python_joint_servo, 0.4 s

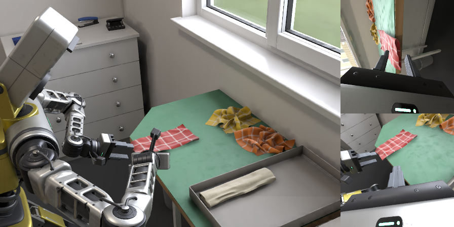R joints 92 72 -105 134 -108 22 10, 398 -103 105, 43 73 -53, 86 -51 0, 0. L joints 52 35 -103 139 -21 -105 172, 367 96 16, 90 -1 -43, -41 23 -88, 44. Torso joints 298. Base. Camera 20 -1078 875, 35 79 -50, 90 -44 -5
right.servo_j([1.597, 1.249, -1.835, 2.340, -1.893, 0.386, 0.182])
right.gripper.move(0.000)
left.servo_j([0.910, 0.616, -1.806, 2.420, -0.364, -1.831, 3.008])
left.gripper.move(0.044)
torso.move(0.298)
base.move(0.000, 0.000, 0.000)

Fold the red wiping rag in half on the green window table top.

right.servo_j([1.597, 1.249, -1.835, 2.340, -1.893, 0.386, 0.183])
left.servo_j([0.500, 0.702, -1.546, 2.354, -0.767, -1.600, 3.014])
left.gripper.move(0.041)
